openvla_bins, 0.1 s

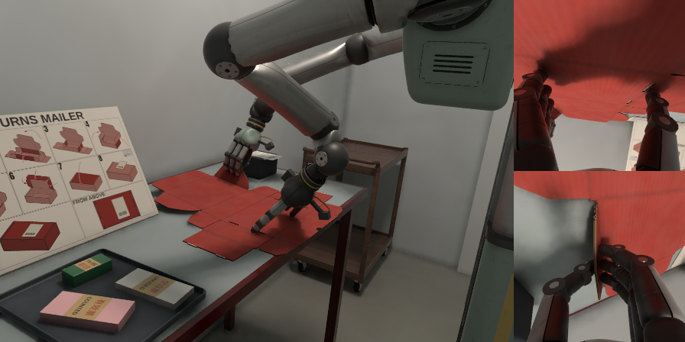R -71 -3 1264, -42 91 3, -44 -17 -88, 0, tips 0 -10 145, 23 7 147, 0 7 146, -23 6 146. L 43 115 997, -52 61 60, -57 27 -78, 126, tips 0 75 145, 23 -75 146, 0 -74 147, -23 -74 147. Base. Camera 407, 6 -96 -28

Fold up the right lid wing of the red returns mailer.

134 120 124 130 120 138 0 128 128 128 128 128 128 128 128 128 128 128 128 128 128 128 128 128 128 255 128 128 128 128 128 128 128 128 128 128 128 128 128 128 128
